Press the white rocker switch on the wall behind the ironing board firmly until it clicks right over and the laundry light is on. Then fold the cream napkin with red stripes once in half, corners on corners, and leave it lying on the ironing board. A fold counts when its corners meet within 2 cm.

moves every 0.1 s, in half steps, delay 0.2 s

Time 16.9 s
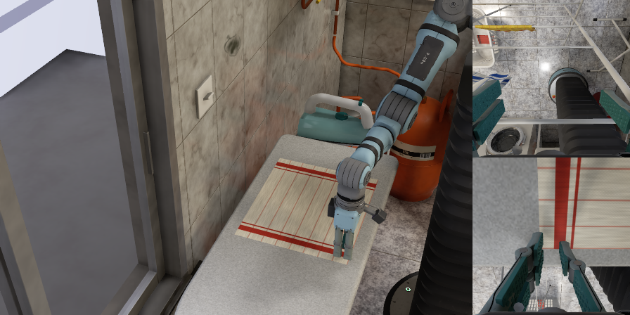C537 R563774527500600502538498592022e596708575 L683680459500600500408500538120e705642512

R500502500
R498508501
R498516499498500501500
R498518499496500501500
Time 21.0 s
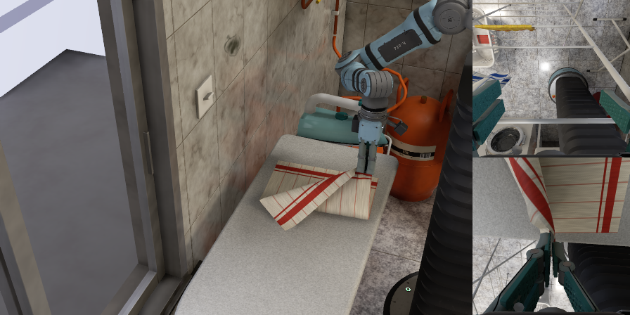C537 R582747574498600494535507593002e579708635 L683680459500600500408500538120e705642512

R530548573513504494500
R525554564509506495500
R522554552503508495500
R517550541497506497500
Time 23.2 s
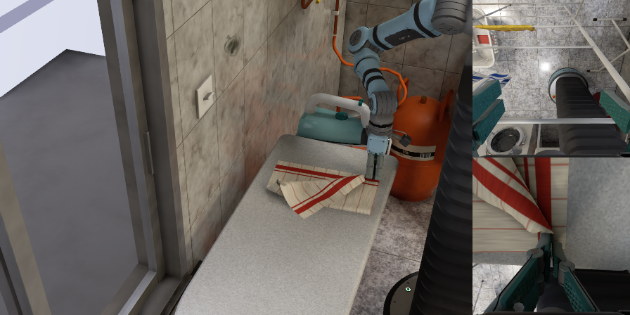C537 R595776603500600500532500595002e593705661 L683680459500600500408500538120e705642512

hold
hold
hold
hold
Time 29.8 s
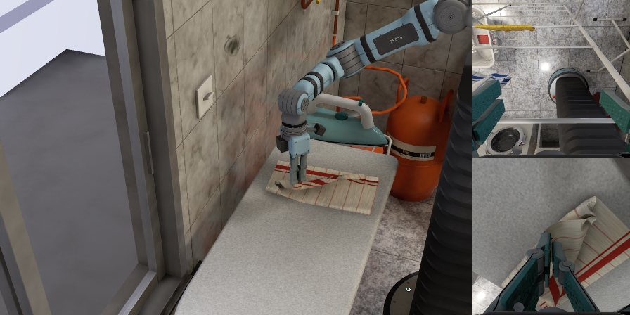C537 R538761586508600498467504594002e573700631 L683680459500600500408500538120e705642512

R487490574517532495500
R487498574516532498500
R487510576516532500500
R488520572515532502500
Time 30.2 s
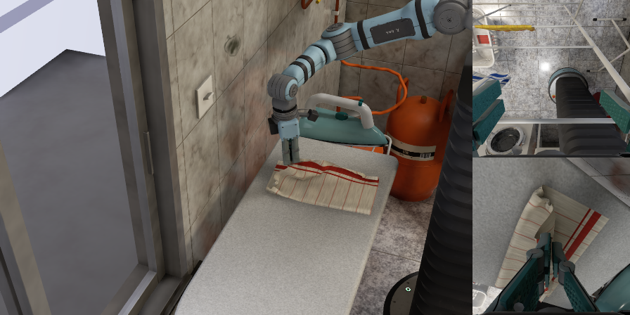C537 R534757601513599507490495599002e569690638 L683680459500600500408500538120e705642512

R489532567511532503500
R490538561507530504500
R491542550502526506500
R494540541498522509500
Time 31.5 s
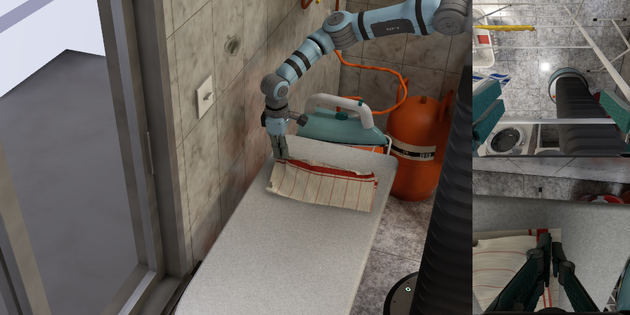C537 R530771624511599507532490594002e571686646 L683680459500600500408500538120e705642512

hold
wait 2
R501506502497500505500
R503514503494498510500
R505520503492498510500
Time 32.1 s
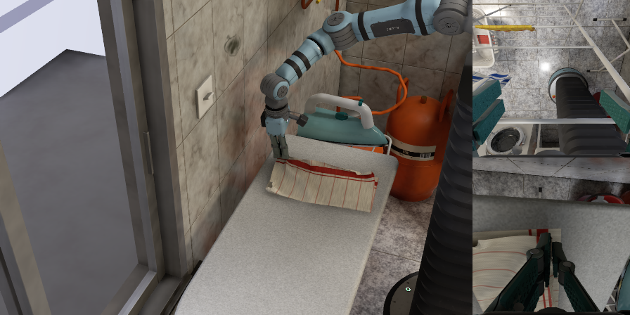C537 R530771624511599507532490594002e571686646 L683680459500600500408500538120e705642512

R505524503491500511500
R503520503491500511500
R503514503492500510520
hold
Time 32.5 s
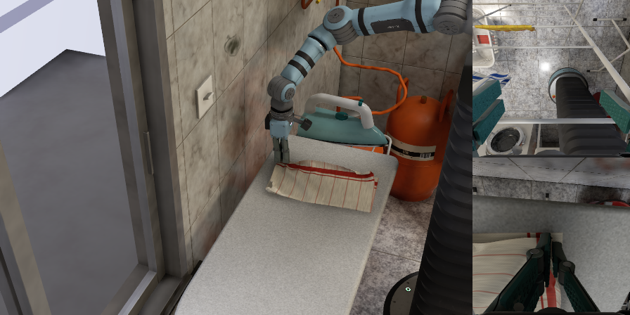C537 R531776625502600501531498595002e571684649 L683680459500600500408500538120e705642512

R502502499
R500500500
hold
hold
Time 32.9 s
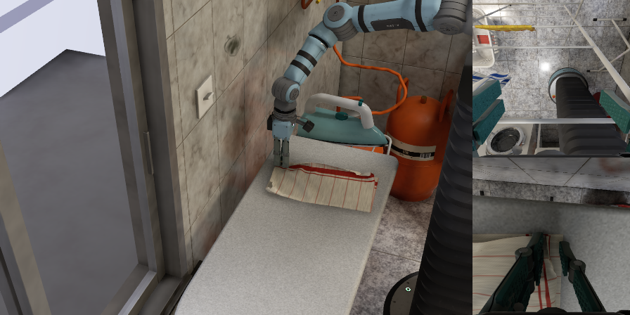C537 R532777625499600499531502595022e571682651 L683680459500600500408500538120e705642512

R500498500
R500488500505500497500
R499474498512500492500
R495462491512498491500
R493462481508498492500
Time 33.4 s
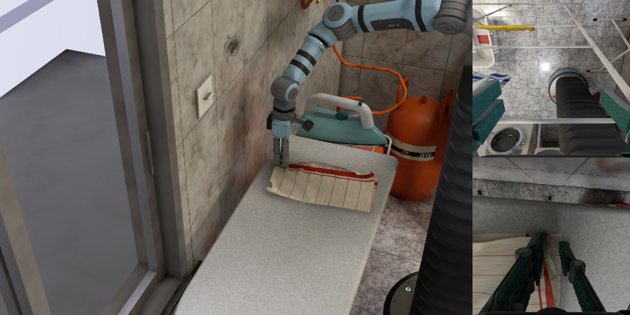C537 R531776625500600500531500595022e571681650 L683680459500600500408500538120e705642512

R489476466499500498500
R484494457491500505500
R488512464489500507500
R491526475489500507500
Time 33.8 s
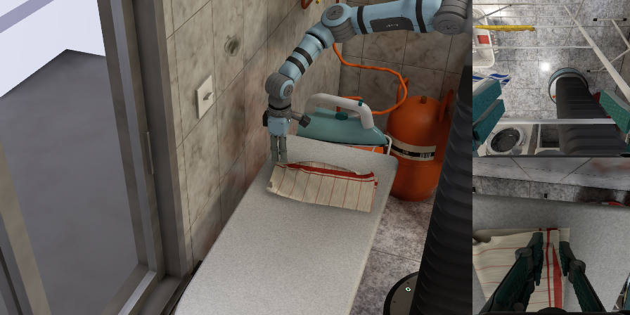C537 R529769619504600504531495595022e569681647 L683680459500600500408500538120e705642512

R499534496493502506500
R504534515497502505500
R509522527501500502500
R511510532502500499500
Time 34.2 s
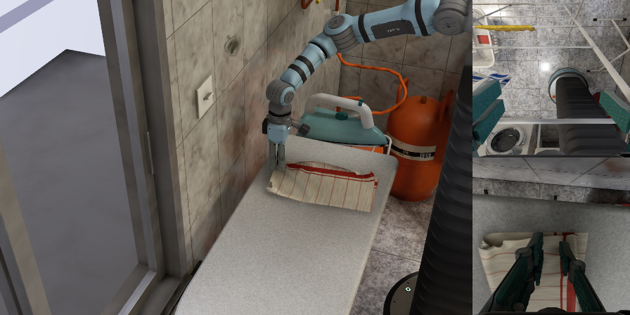C537 R528775616500600499531501595022e572688647 L683680459500600500408500538120e705642512

R511502534502500499497
R511500534504500499496
R511500526501500498509
R507500519
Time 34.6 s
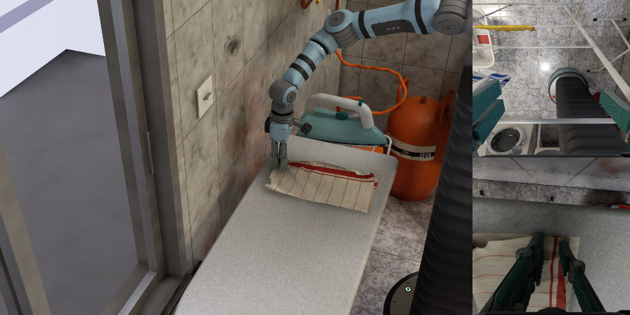C537 R530777623500600500531500595018e572686649 L683680459500600500408500538120e705642512

R505500511500500500500
hold
hold
hold
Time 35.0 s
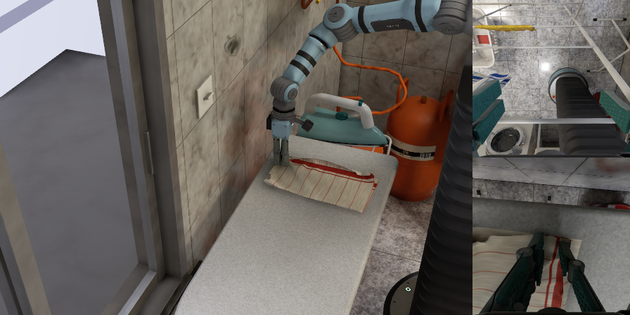C537 R531778626500600500531500595020e572682651 L683680459500600500408500538120e705642512

hold
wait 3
R500488500503502497500
R498478499507504496490
R497470495509504494490
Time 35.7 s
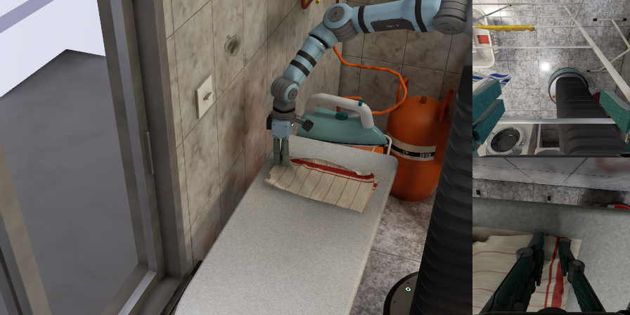C537 R532777626500600500531500595020e571682651 L683680459500600500408500538120e705642512

R494470491507506494483
R491482488504512499500
R490498486501514502500
R494514493499510502500
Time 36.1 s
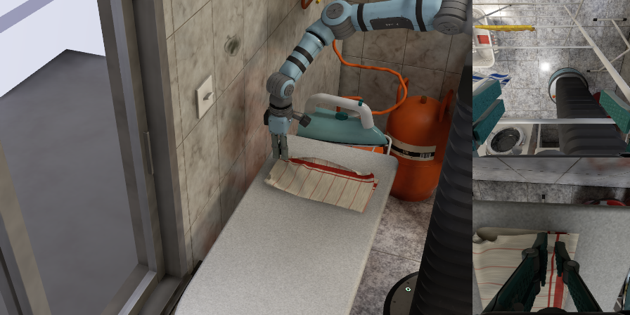C537 R530772625504600505534494594010e569679649 L683680459500600500408500538120e705642512

R501524502499506502500
R501524504501502502500
R501518504502500501500
hold
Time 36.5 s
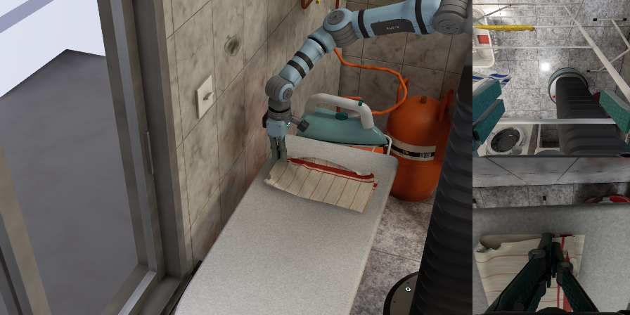C537 R529775624503600505542494591000e571685648 L683680459500600500408500538120e705642512

hold
R500500500
hold
hold
R503508503
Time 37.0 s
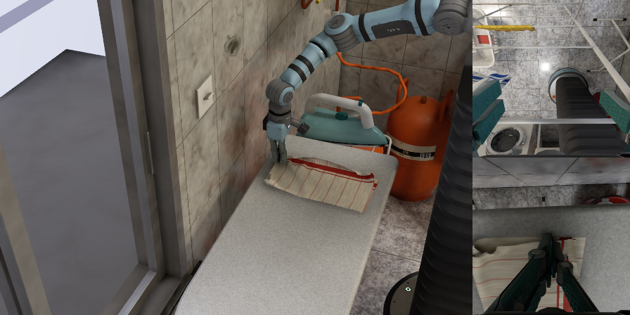C537 R529776624503600506542493591000e572688648 L683680459500600500408500538120e705642512

R503514505
R503512503
hold
hold
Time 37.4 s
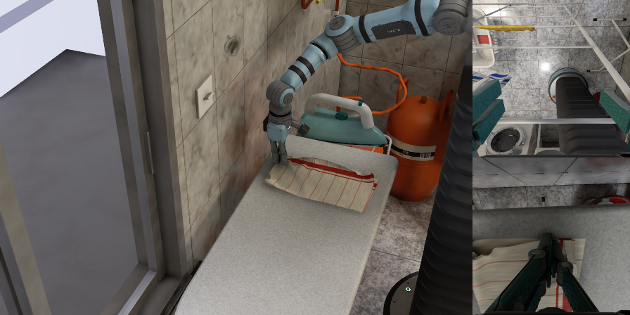C537 R530778625503600506542493591000e573690648 L683680459500600500408500538120e705642512

R501500502500500500510
R502500506500500500508
R504500507500500500513
R505502509
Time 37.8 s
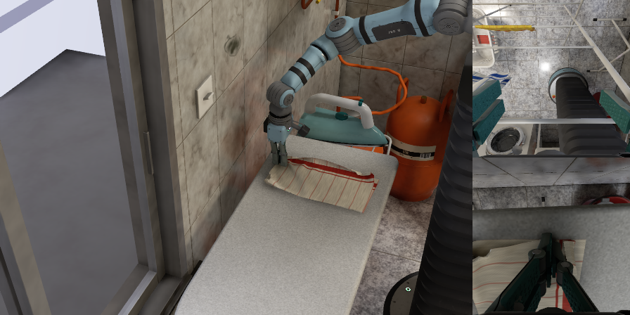C537 R530779625503600506542493591000e573691648 L683680459500600500408500538120e705642512

R505500509500500500516
R505502509
R505504509500500500510
R505502511
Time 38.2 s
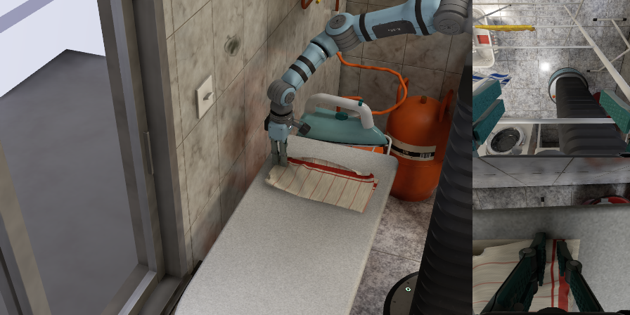C537 R531778627502600506542494591020e573688649 L683680459500600500408500538120e705642512

R505502509501500498511
R505504509
R505504509500500500511
R505502511
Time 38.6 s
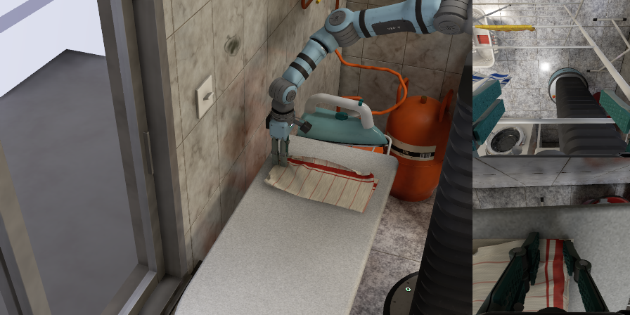C537 R532778629503600506542494591037e572686650 L683680459500600500408500538120e705642512

R505502511502500499506
hold
hold
hold
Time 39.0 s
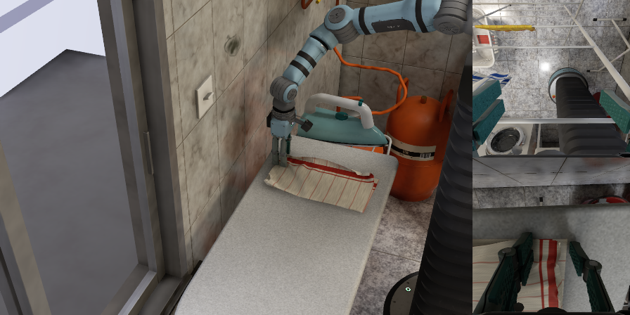C537 R532778631502600506541494591052e572683651 L683680459500600500408500538120e705642512

hold
hold
R501500502
hold
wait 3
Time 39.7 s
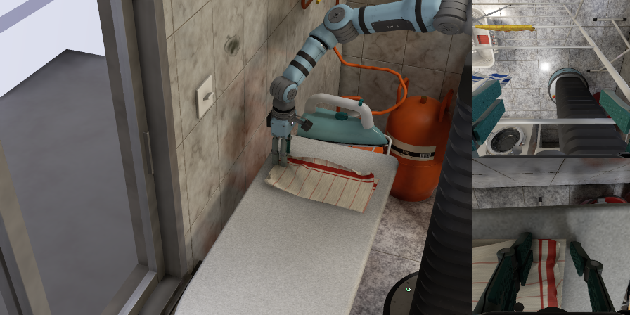C537 R532778631503600506542493591052e572683651 L683680459500600500408500538120e705642512

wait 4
R500486500503500495500
R499470498508502490468
R495462491506500492500
R491464484503500495500
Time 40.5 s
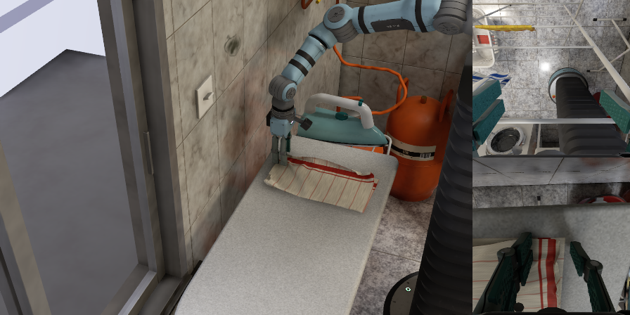C537 R532776631505600508541491591052e571683651 L683680459500600500408500538120e705642512

R489480474496498501500
R488502470488498508500
R493522483486500510500
R501534502488502509500
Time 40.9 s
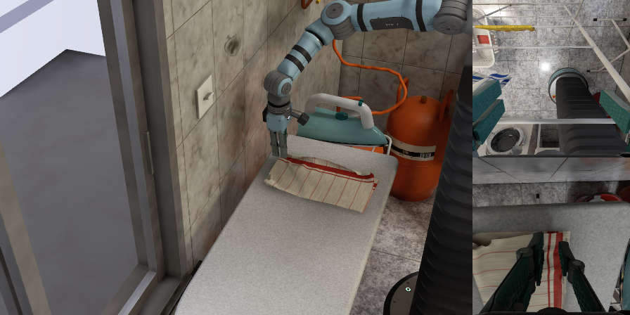C537 R531770627507599509541489591020e569679648 L683680459500600500408500538120e705642512

R509528516491502506500
R513516524
R511506526501500498500
R512502528503500497500
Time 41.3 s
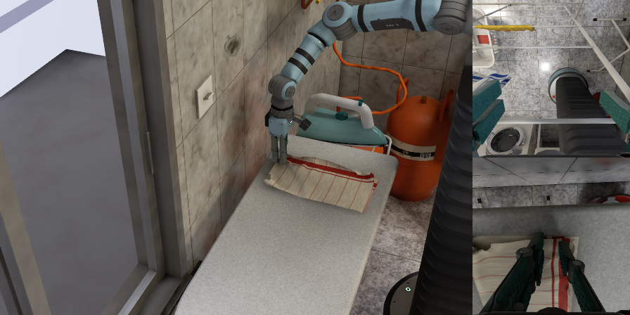C537 R531776627501600500542500591020e571681650 L683680459500600500408500538120e705642512

R511500524503500497500
R509498516501500496500
R505498511
hold
